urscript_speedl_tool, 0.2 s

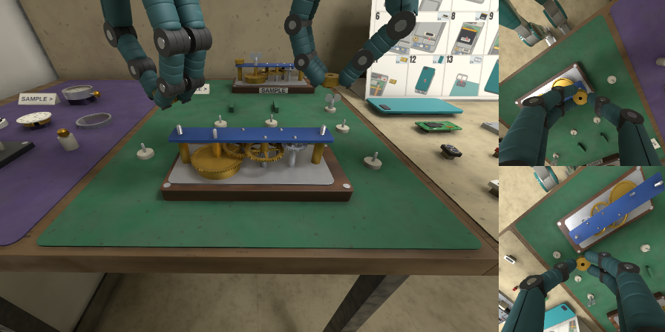R 88 50 235, 0 100 0, -86 0 50, 12, tips 0 -16 145, 12 12 146, -12 15 146. L -83 57 203, 1 100 -1, -82 1 58, 13, tips 0 15 145, 12 -14 146, -12 -14 147. Base. Head 0 37. Camera 166, 0 60 80, 100 0 0

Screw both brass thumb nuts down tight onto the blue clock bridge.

speedl(in_tool([0.100, -0.027, 0.039, 0.00, -0.01, -0.88]), a=5) # right
rq_move(255) # right
set_thumb([0.000, 0.000, 0.000]) # right
set_index([0.000, 0.000, 0.000]) # right
set_middle([0.000, 0.000, 0.000]) # right
speedl(in_tool([-0.023, -0.012, 0.070, 0.00, 0.01, -0.11]), a=5) # left
rq_move(255) # left
set_thumb([0.000, 0.000, 0.000]) # left
set_index([0.000, 0.000, 0.000]) # left
set_middle([0.000, 0.000, 0.000]) # left
set_base([0.000, 0.000, 0.00])
set_head([0.00, 0.00])
